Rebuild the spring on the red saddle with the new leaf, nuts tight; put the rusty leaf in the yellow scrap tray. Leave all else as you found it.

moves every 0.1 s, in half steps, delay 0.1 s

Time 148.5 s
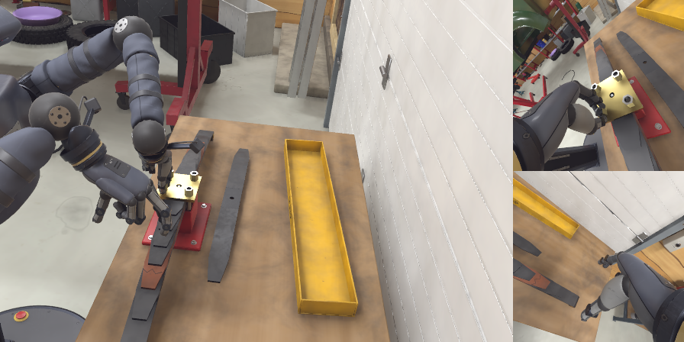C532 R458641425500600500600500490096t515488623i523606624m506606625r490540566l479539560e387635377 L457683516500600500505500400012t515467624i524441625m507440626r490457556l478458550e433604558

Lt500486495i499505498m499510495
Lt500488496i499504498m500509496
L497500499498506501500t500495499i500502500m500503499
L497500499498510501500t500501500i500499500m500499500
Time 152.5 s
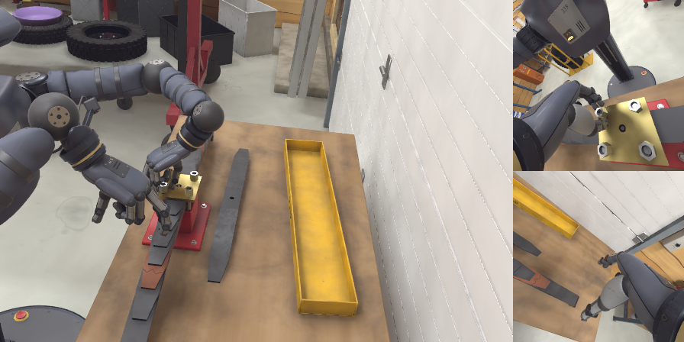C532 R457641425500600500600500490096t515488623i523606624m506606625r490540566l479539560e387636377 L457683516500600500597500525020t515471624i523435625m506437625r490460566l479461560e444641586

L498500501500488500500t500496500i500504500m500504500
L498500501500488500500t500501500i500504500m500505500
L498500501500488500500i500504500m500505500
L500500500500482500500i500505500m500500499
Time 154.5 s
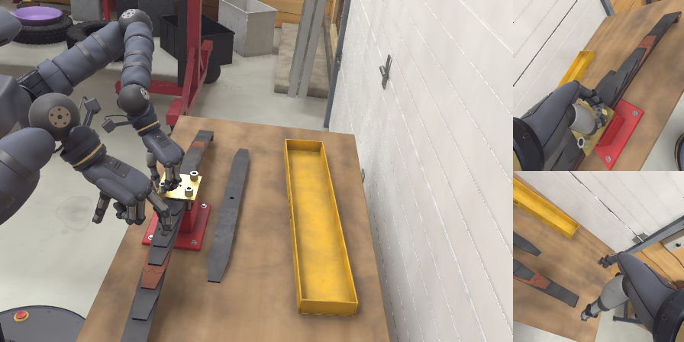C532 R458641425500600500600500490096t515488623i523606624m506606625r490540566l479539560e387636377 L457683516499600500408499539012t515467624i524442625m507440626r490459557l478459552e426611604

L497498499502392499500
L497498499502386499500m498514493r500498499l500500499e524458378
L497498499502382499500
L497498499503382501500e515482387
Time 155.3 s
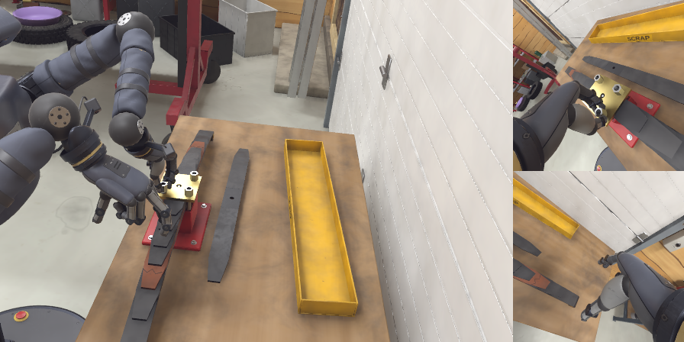C532 R458641425500600500600500490096t515488623i523606624m506606625r490540566l479539560e387636377 L457683516500600499469500405011t516468624i523442625m505441625r490457556l478458551e434604564

L495498498501404502500t499484495e496498453
L497500499501430502500e470464441
L496496497500460500500e467460452
L496492497500484500500
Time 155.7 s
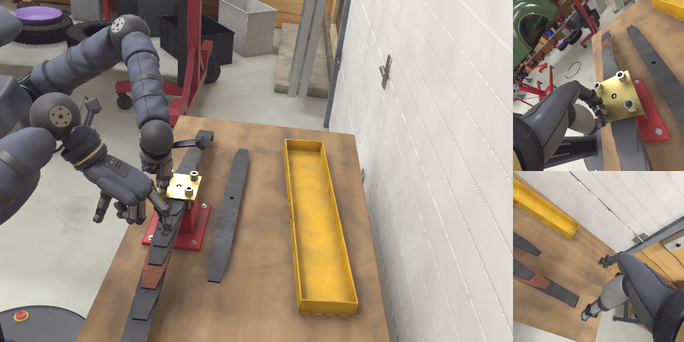C532 R458641425500600500600500490096t515488623i523606624m506606625r490540566l479539560e387635377 L457683516500600500523500403011t516468624i523442625m505441625r490457556l478458551e430600554

L497488499
L497484499t498483494i499507498
L497482499
L499486498t497487496i499504499m501510495
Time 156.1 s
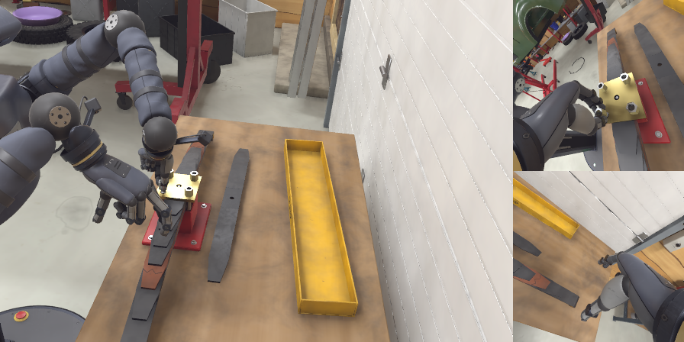C532 R457641425500600500600500490096t515488623i523606624m506606625r490540566l479539560e387636377 L457680516500600500524500403011t515468624i524443625m505442625r490457556l478458551e429599554

L500492500t498489496i499503499
hold
hold
hold
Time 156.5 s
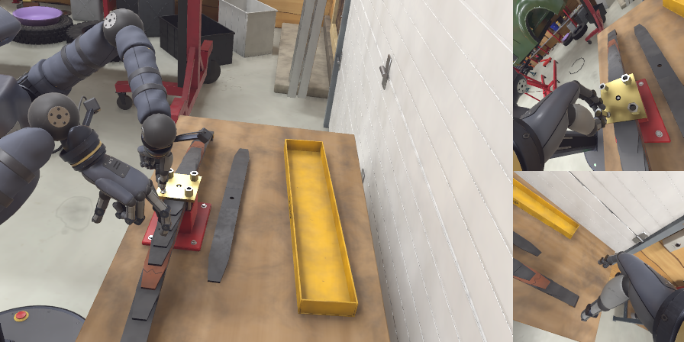C532 R457641425500600500600500490096t515488623i523606624m506606625r490540566l479539560e387636377 L457679516500600500524500403012t513469624i523443625m506441625r490457556l478458551e429599554

L511488499500520500500
L528480497500546500500t499489498i500501500m499509497
L548484498500576500500t499491498i500499500m499508497
L568492497500598500500t499492498
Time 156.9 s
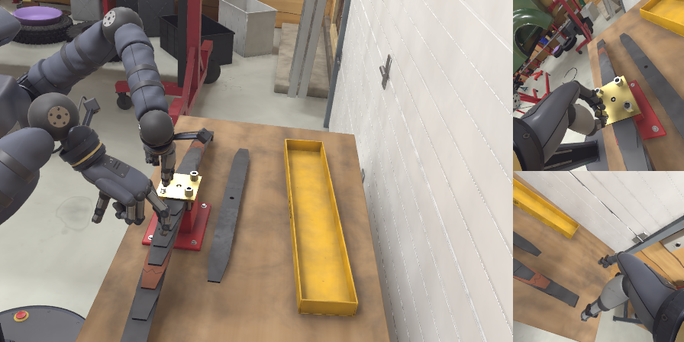C532 R457641425500600500600500490096t515488623i523606624m506606625r490540566l479539560e387636377 L463677516500600500493500400013t513469624i524443625m506441626r490457556l478458551e429598556

L587498494499610498500m500508496e524524560
L602502493499614498500t500492498i500501500e536548580
L612516495499614498500e533552582
L614532494499614498500t500491498e525552577
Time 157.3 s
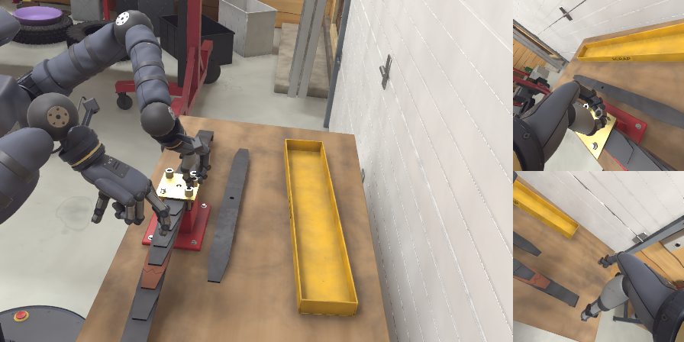C532 R457641425500600500600500490096t515488623i523606624m506606625r490540566l479539560e387636377 L483677514499600500423499437013t513470624i524442625m506441625r490457556l478458551e434605570

L613556492499616498500e527564571
L608576492499612498500e530582563
L592578496499598498500e528584546
L574568496497582499500t500492498e523578531
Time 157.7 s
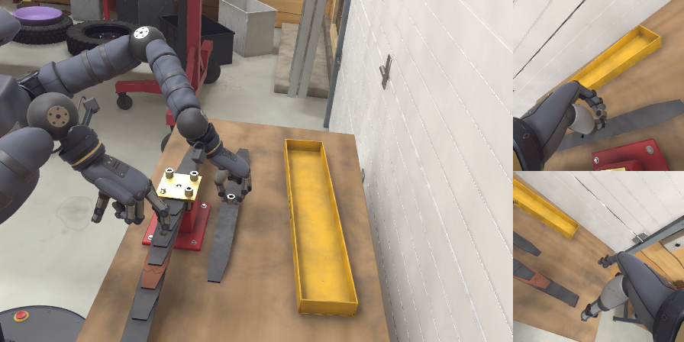C532 R457641425500600500600500490096t515488623i523606624m506606625r490540566l479539560e387636377 L505691513499600501401498510013t513470624i524442625m506441625r490457556l478458551e440621582

L565560496496574497500e521578519
L555558497496568497500
L544560498496562497500
L539560498497560499500
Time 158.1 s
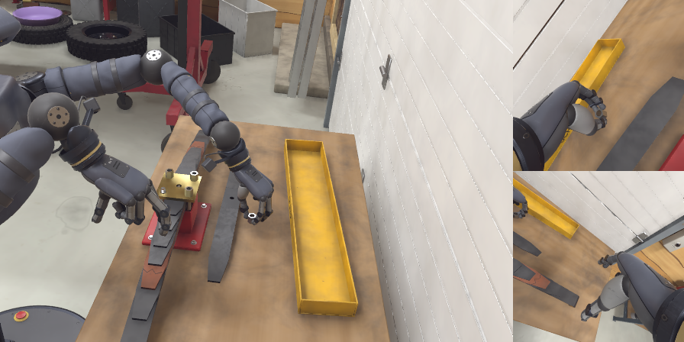C532 R457641425500600500600500490096t515488623i523606624m506606625r490540566l479539560e387636377 L516703512499600501418499557013t514470624i524442625m506441625r490457556l478458551e444638584

L531560500499550498500e512596485
L520558499499536498500
L509546500499520498500
L502526499
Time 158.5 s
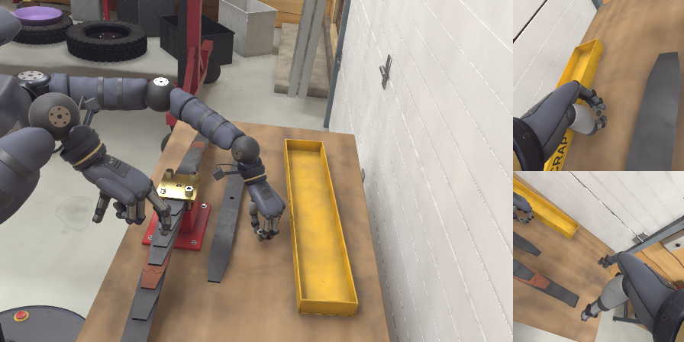C532 R458641425500600500600500490096t515488623i523606624m506606625r490540566l479539560e387635377 L521715512500600500437500577013t514470624i524442625m506441625r490457556l478458551e446654580

L500512500t500493498m500507497
Lt500494499m500506498r500501501l501500501
Lr500501502l501500502
Ll501501502
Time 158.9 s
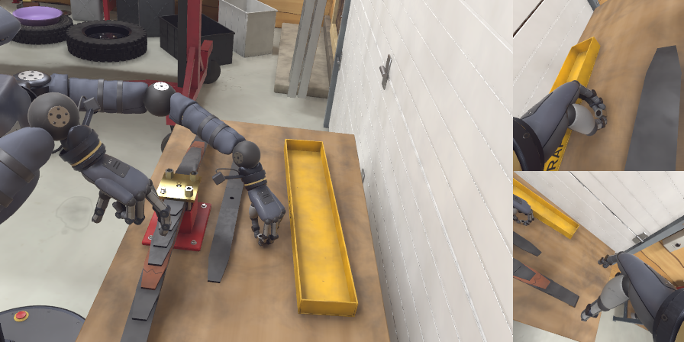C532 R457641425500600500600500490096t515488623i523606624m506606625r490540566l479539560e387635377 L521716512500600500437500578013t514470625i524442625m507441626r490458557l478458552e446655580

hold
Lt500497499i499500500m500503499
Lt500501500i500499500m500499500r500500499l500499499
L500498500t500502500i500498500m500498500
L500492500t500503500i500497500m500497500
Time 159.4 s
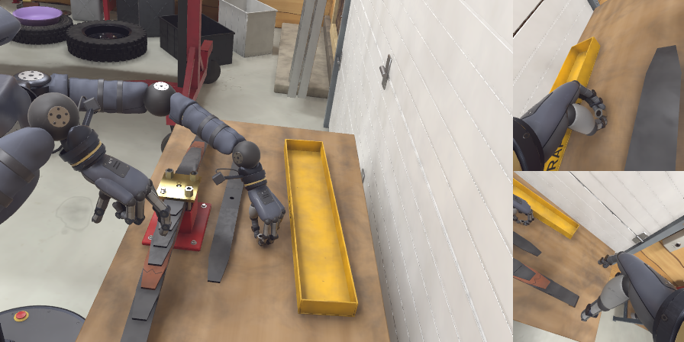C532 R457641425500600500600500490096t515488623i523606624m506606625r490540566l479539560e387635377 L521717512500600500437500578016t514471625i523441625m507440626r490458557l478459552e446655580

L500474500t500504500i500496500m500496500
L498454501500502500500t500507500i500490500m500490500r500501502l500501501
L493436504500520500500t501504499r500501504l501502505
L483422506500542500500l500501504
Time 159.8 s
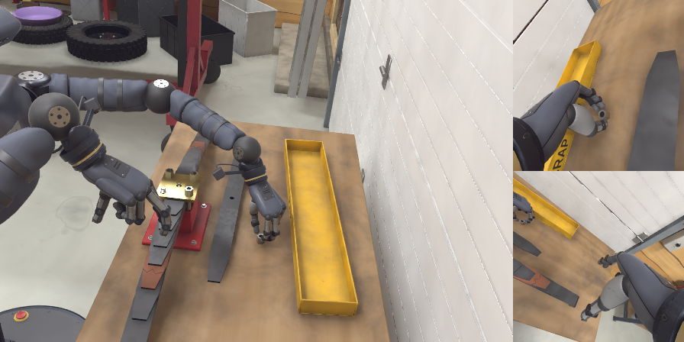C532 R457641425500600500600500490096t515488623i523606624m506606625r490540566l479539560e387635377 L521710512500600500439500579029t514477625i523434625m507433626r490458558l478459552e446652581

L471414514501568502500t501499500m499498499l500501502
Re500502500 L458410519501592502500i500499500r500502503l500500502e504478473
L443412524500604500500r500502504e508470462
Re500498500 L429414529500608500500e504464460
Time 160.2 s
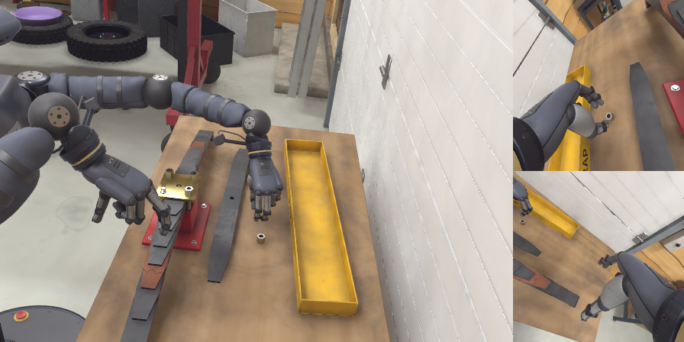C532 R457641425500600500600500490096t515488623i523606624m506606625r490540566l479539560e387636377 L514692515500600500488500599032t515477624i523430625m506429625r490460562l478460556e447647578

L421426534501608502500l500500502e503466462
L417444535501610502500r500499501e504472464
L416470538501608502500r500499501e503486480
L418486537502608504500r500499501l501501501e496490497
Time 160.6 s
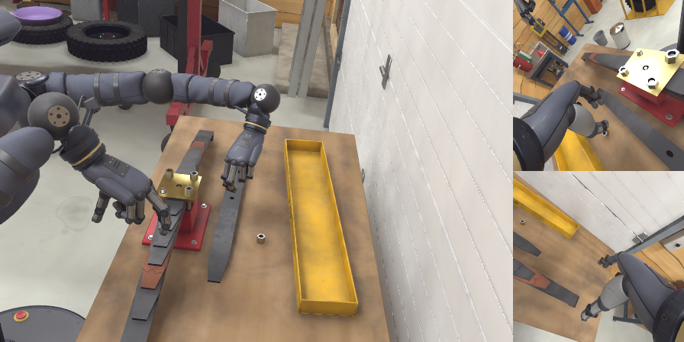C532 R457641425500600500600500490096t515488623i523606624m506606625r490540566l479539560e387635377 L498678522502600500562499578032t515477624i523430625m506429625r490460565l478460559e447642573

L425498533504600503500e493470508
L438500527503588501500e491440505
L447502524501578502500e487428500
L454502521502580504500e481422485
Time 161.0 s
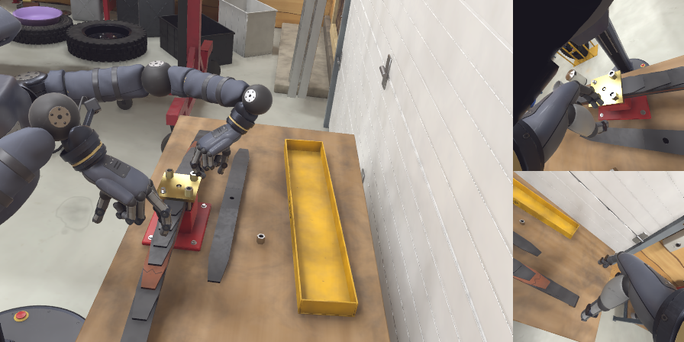C532 R457641425500600500600500490096t515488623i523606624m506606625r490540566l479539560e387635377 L484677529501600500598499520032t515477624i523430625m506429625r490460566l479461559e445631575

L458502519503588501500e480424479
L467506514503576501500e484448486
L479514511501552502500e494482496
L490526507501526502500e500502500
